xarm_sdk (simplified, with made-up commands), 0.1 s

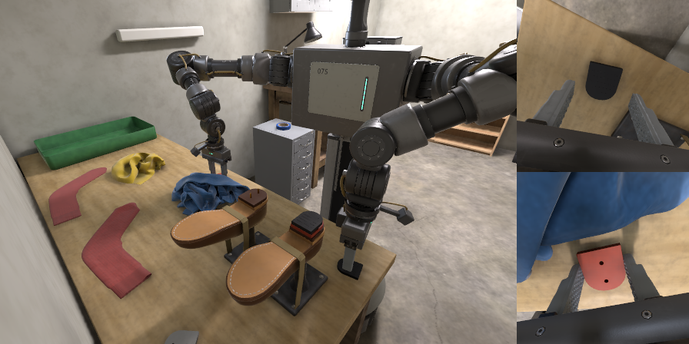R 352 -367 15, 0 0 -100, 3 -100 0, 50. L 482 211 53, 0 0 -100, 100 9 0, 69. Base. Camera 962 318 537, -68 -54 -49, -61 79 -3
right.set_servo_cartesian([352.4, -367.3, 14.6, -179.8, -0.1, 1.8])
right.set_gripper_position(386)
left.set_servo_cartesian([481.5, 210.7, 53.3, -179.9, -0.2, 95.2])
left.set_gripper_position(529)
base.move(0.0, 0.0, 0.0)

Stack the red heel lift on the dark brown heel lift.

right.set_servo_cartesian([352.6, -367.4, 44.4, -179.7, -0.1, 1.7])
right.set_gripper_position(302)
left.set_servo_cartesian([481.5, 210.6, 53.1, -179.9, -0.2, 95.2])
base.move(-0.1, 0.0, 0.0)
